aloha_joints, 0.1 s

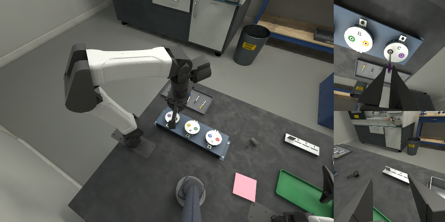R joints -65 3 143 61 18 54, 283 -368 128, 80 53 -27, 58 -81 14, 75. L joints 37 -18 120 68 101 46, 221 180 114, 25 5 -97, -17 98 1, 14. Camera -99 36 633, 48 28 -83, 51 -86 0
[0.653, -0.320, 2.102, 1.188, 1.768, 0.808, 0.18, -1.131, 0.060, 2.493, 1.056, 0.309, 0.939, 1.00]

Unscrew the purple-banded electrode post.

[0.652, -0.336, 2.116, 1.131, 1.682, 0.400, 0.18, -1.131, 0.060, 2.493, 1.056, 0.309, 0.939, 1.00]
